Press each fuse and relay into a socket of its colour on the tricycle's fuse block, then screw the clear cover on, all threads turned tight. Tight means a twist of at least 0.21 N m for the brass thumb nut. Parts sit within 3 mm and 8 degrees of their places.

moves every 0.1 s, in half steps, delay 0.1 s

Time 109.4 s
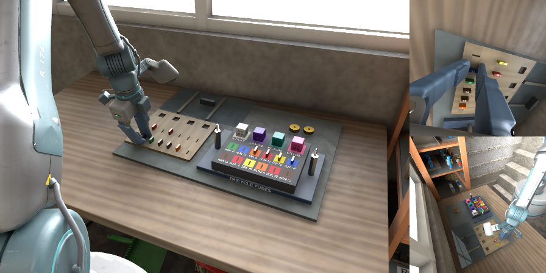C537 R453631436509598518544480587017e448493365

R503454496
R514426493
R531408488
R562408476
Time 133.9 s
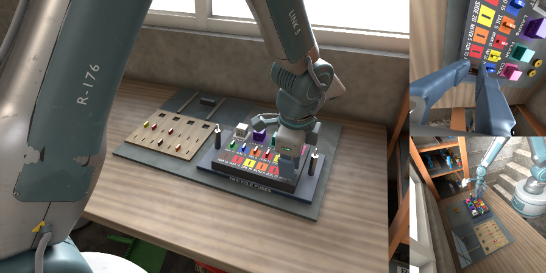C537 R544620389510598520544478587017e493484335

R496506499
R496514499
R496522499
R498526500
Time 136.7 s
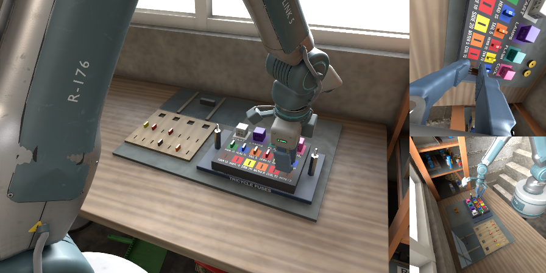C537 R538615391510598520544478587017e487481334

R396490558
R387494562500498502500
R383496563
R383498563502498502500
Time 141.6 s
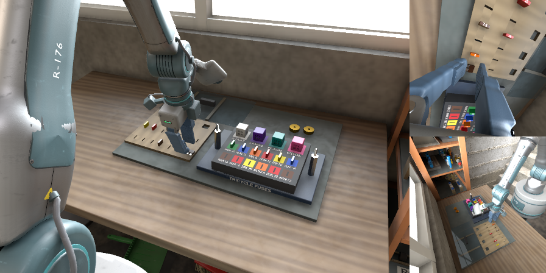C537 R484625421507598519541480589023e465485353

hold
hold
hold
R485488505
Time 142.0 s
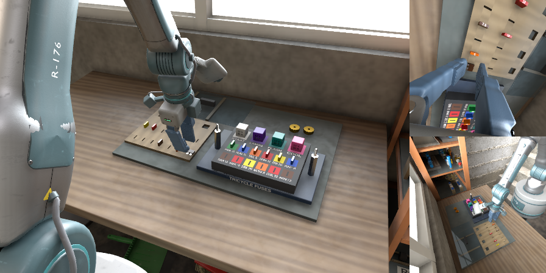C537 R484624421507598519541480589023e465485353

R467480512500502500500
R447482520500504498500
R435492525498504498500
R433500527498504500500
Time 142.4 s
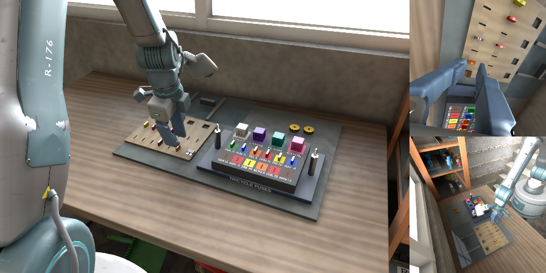C537 R475622424508598519542480588023e460485353

R442504525
R460510516500502500500
R477514512500502500500
R491512504
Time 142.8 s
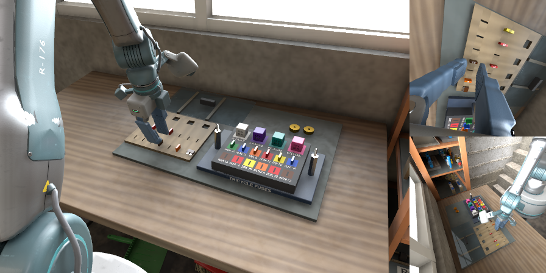C537 R466624429509598518544480588023e455487357

hold
hold
hold
hold
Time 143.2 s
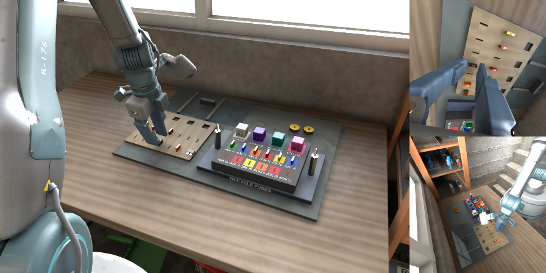C537 R465625429509598517544480588023e455488358

R502510500
R502524502
R504528503
R502520500
R500508498
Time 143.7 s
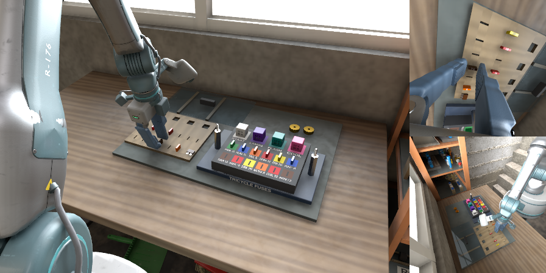C537 R466630430509598517544481588023e455490362

R499504496
hold
R501498496500502500477
hold
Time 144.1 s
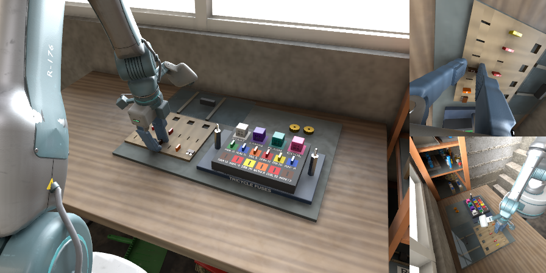C537 R466631430509598518544480588023e455491362

hold
hold
hold
hold
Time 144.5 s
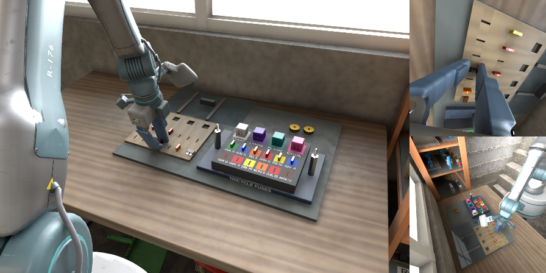C537 R466631429509598517545480587017e455491362

R500494498
R500476498
R507456495
R531438480
R561434464
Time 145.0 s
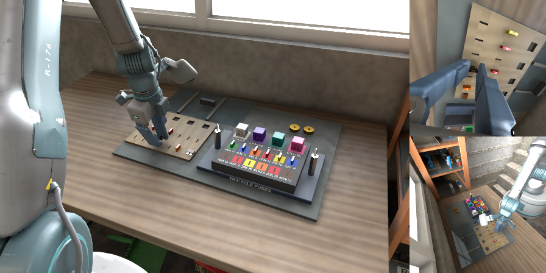C537 R467625429509598517545480587017e456487357

R593446448502500500500
R613464438
R622482431
R625490430500500498500
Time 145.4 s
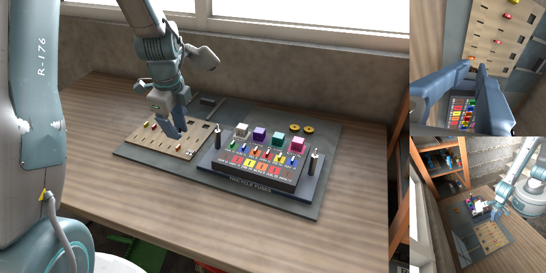C537 R486616419508598519545480587017e465481345

R625496430
R625498430
R625500430
R622500431
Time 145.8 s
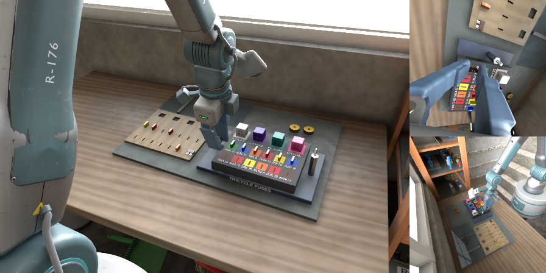C537 R512615405508598519545479587017e477480339

R613502436501500496500
R602504443
R585506452
R567510463
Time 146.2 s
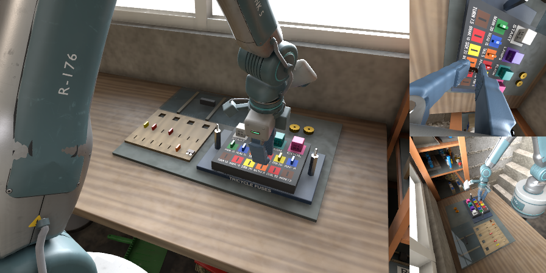C537 R535616393509598520544478587017e487482334

R542516474
R521518486500500498500
R505514495
hold
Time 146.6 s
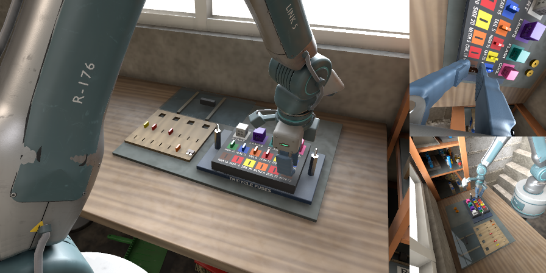C537 R543620389510598520544478587017e492484335

hold
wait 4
R496496501
hold
hold
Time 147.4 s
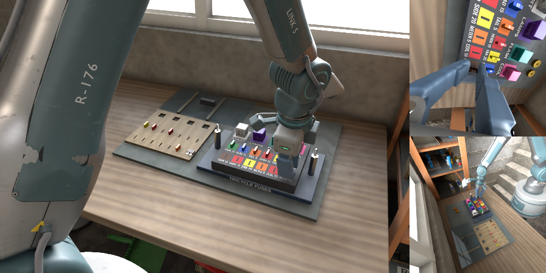C537 R543620389510597520544478587017e492484335

hold
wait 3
R498502498
R498506498
R498506498
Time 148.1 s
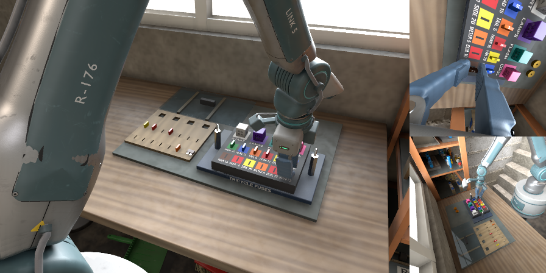C537 R543621389510597520544478587017e492484335

R498506500
R498516500
R498526500
R498534500
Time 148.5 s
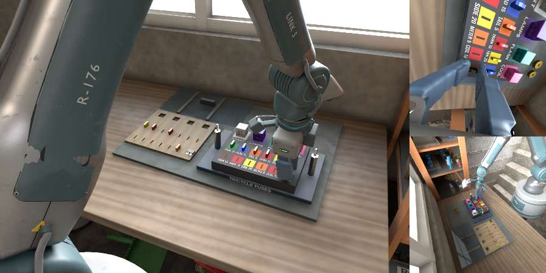C537 R543622389510597520544477587017e493485336

R498540498
hold
hold
R496520497
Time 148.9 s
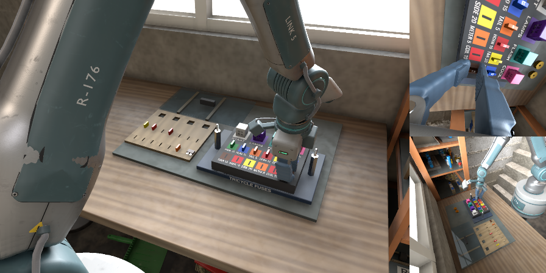C537 R543623389511597520544477587017e494486337

R496510497
R496500497
R498494498
hold
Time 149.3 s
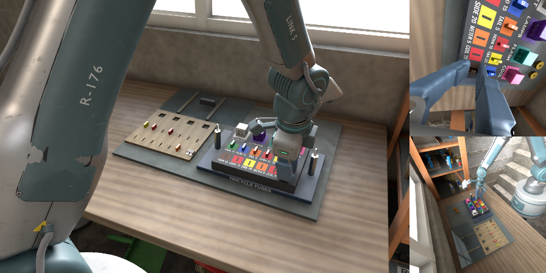C537 R543623389510597520544478587017e493485336

R498492498
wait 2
R498492498500500500510
R498492498500500500506
hold
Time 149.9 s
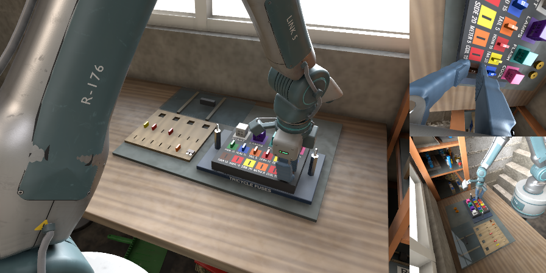C537 R543623389510597520544477587017e493485336

R496494497
R495486497
R493466496
R477444503
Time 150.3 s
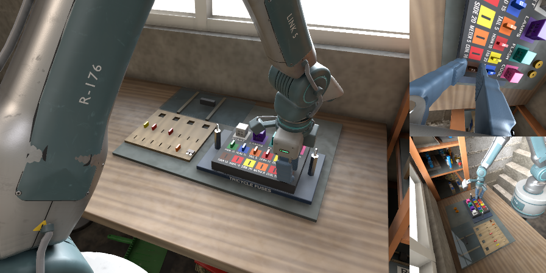C537 R543621389510597520544478587023e491483334

R453432521
R426438544498500502500
R405456562
R397474573
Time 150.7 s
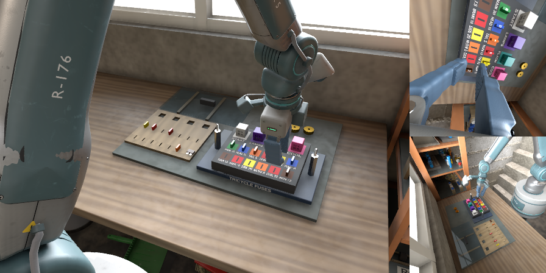C537 R532608395510598519544478587023e480478332

R393486574
R392492576
R392498576
R392500578
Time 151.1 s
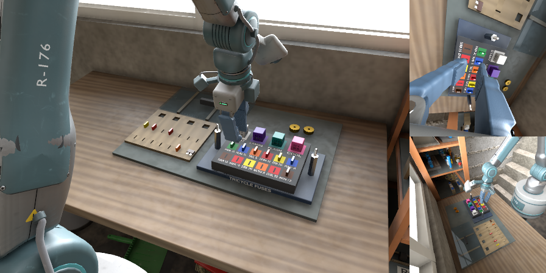C537 R510606410510598519545479587023e470478338

R392500578500498502500
R392506576
R396514578
R405526574
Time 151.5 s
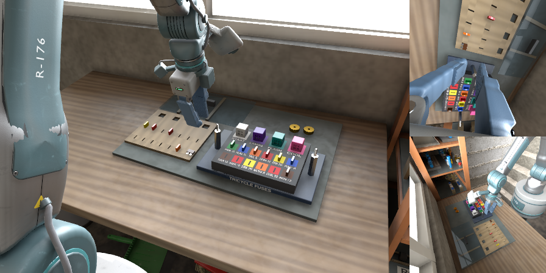C537 R488607425510598518544479587023e462481347

R419540567500500502500
R440552555
R463560541
R483556525
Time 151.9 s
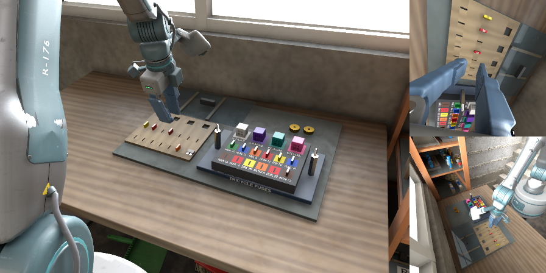C537 R473616438509598517544481588023e458489359

R496546511
R501528506
hold
R500500498
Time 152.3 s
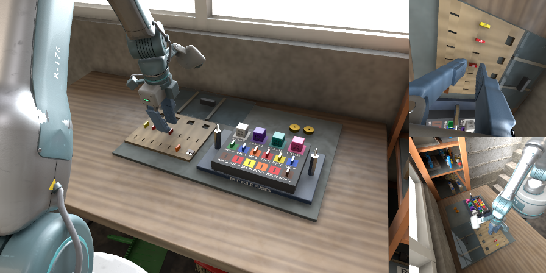C537 R471625441509598517544480588023e458493364

hold
R500498498
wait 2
R503498496
hold
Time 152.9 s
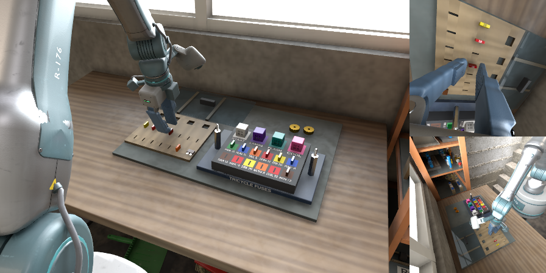C537 R471625441509598518544480588023e458493364

R503498496
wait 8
R501496496
hold
hold
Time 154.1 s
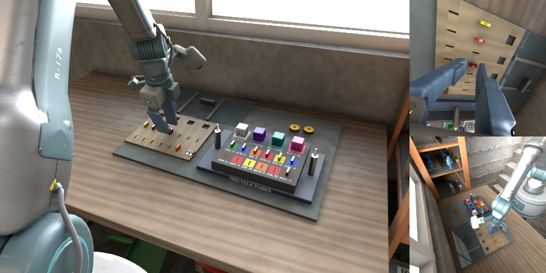C537 R472625441509598518544480588023e458493364

hold
R502512500
R504524503500502500500
R504528503
R502518500
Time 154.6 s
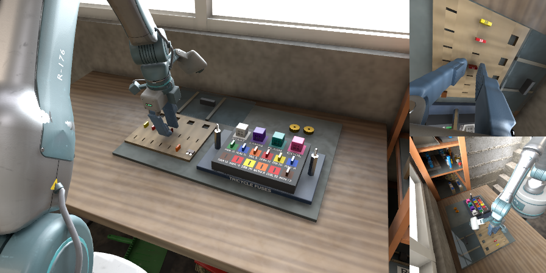C537 R472629442509598517545480587023e458495367

R501510496
R499502496
R499500496
R501498496500500500477
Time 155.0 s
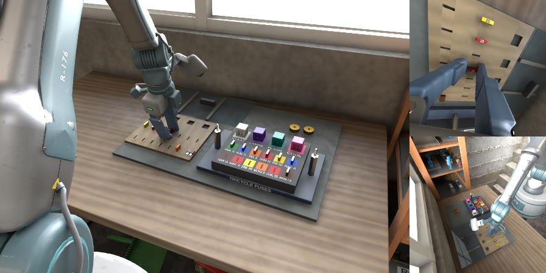C537 R472631442509598518545480587023e458496367

R501498496
hold
hold
hold
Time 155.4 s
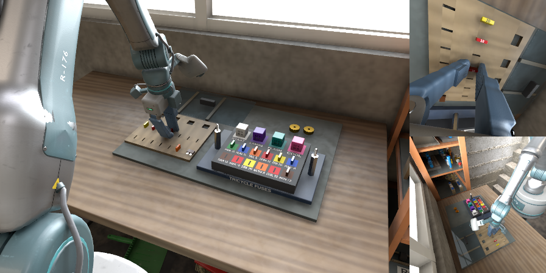C537 R472631442509598518545480587017e458496367

hold
R500494498
R500478498
R501456496
R510430490
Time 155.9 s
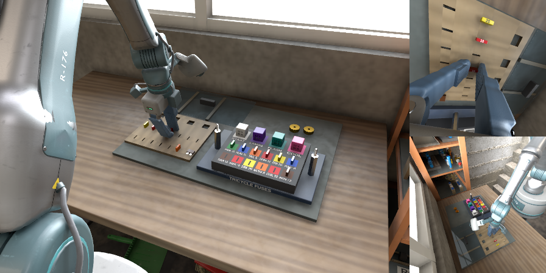C537 R472628442509598517545480587017e458494365

R523414480
R549410461
R571420441
R591442427500500500500
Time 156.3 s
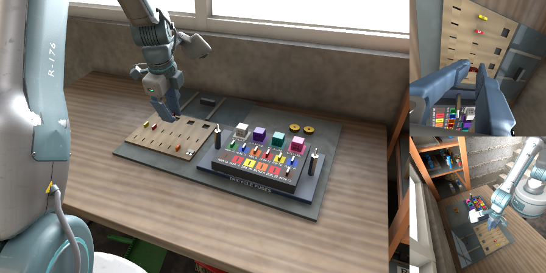C537 R479612436509598518545480587017e461484353

R598462420
R603482417500500498500
R603492415
R605498416500500498500
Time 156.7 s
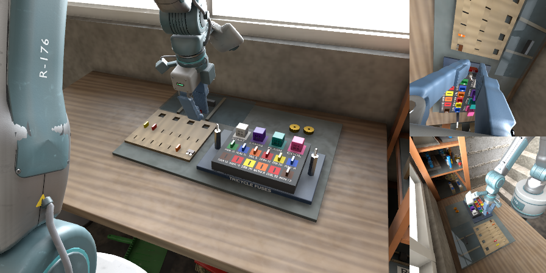C537 R499605421509598519545479587017e469479341

R605500416
R603506417500500498500
R598514420
R587524426
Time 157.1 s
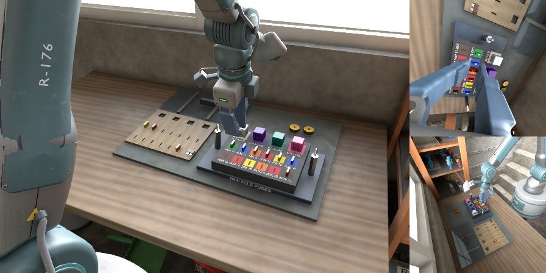C537 R521606404509598520544478587017e477478334

R574534438
R554544456
R534548472500500498500
R515542487
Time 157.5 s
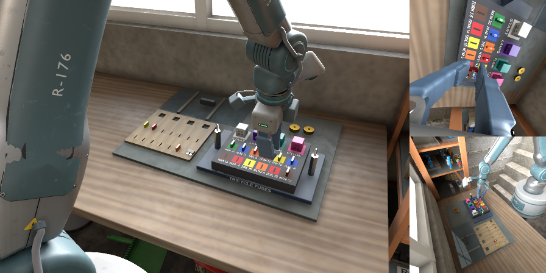C537 R535614393509598520544478587017e486481334

R504532493
R498516498
R498504500
hold
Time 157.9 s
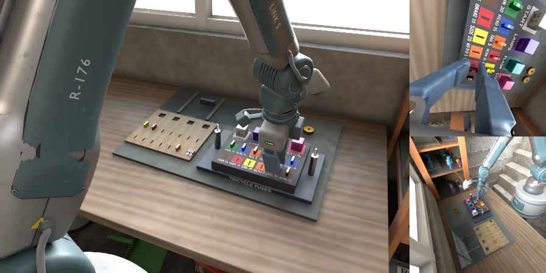C537 R537620392510598520544478587017e488483336

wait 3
R496498499
hold
R496498499
hold
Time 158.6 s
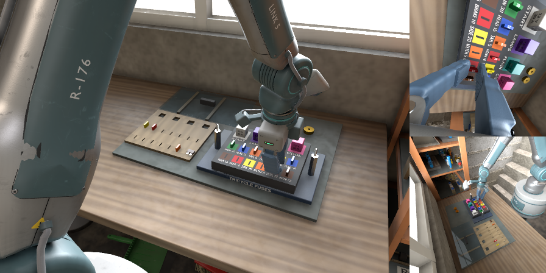C537 R536620392510598520544478587017e488483336

hold
R498502500
R498504500
R498506498
R498506498
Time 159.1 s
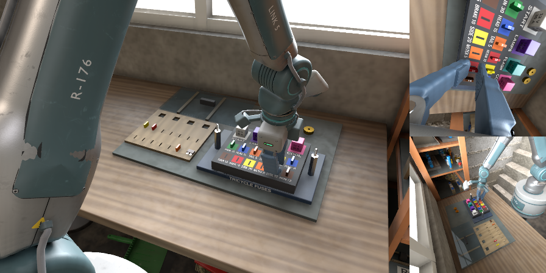C537 R536621392510598520544478587017e489484337

R498516498
R498526498
R498534498
R498538498
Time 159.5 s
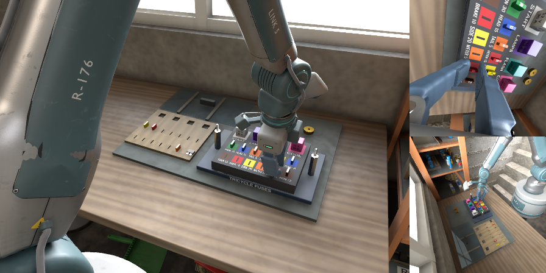C537 R536622392510597520544477587017e490484338

R498536498
R498532498
R498522498
R498510498
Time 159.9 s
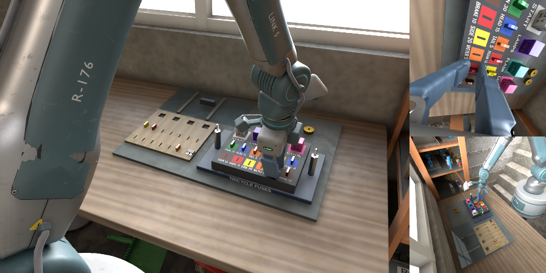C537 R536623392510597520544477587017e490485338

R498502498
R498494498
hold
hold
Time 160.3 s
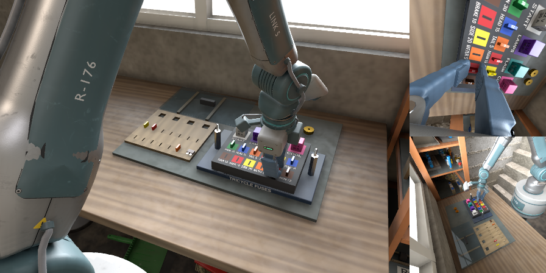C537 R536623392510597520544478587017e490484337

R498494498500500500510
R498494498500500500506
hold
hold
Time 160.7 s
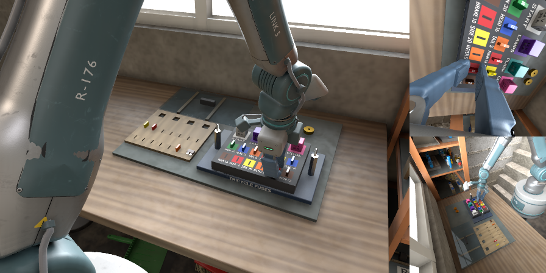C537 R536622393510597521544477587027e490484337

R494494499
R485480501
R470466508498500500500
R439466526
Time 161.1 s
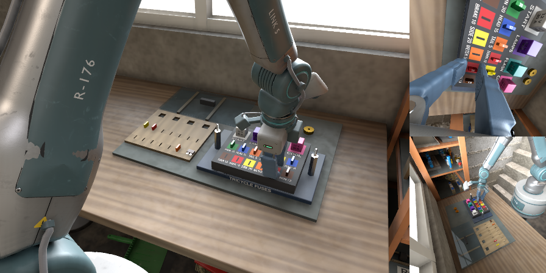C537 R535620393510597520544478587023e487482336

R407478546
R384490558
R377494562
R374498564500500502500
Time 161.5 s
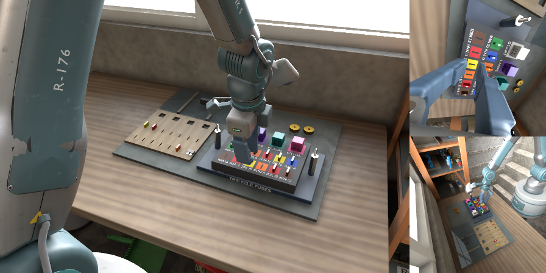C537 R516616402510598519544478587023e475480339

R377502562
R383506560500500502500
R392512557
R410520551500500502500
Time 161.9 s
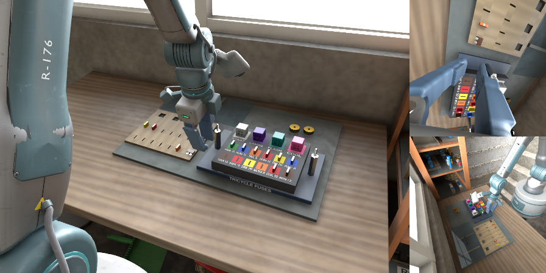C537 R491617414510598518544479587023e465481346

R430526543
R457532528500498502500
R478530516
R493520505500500502500
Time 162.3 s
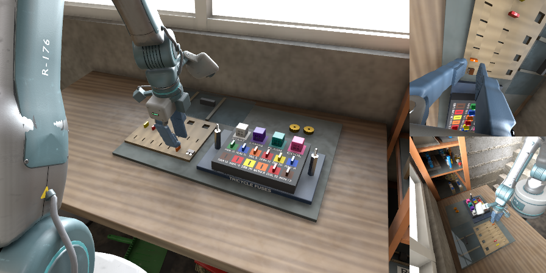C537 R478623422510598517544480588023e461485354

hold
hold
hold
hold
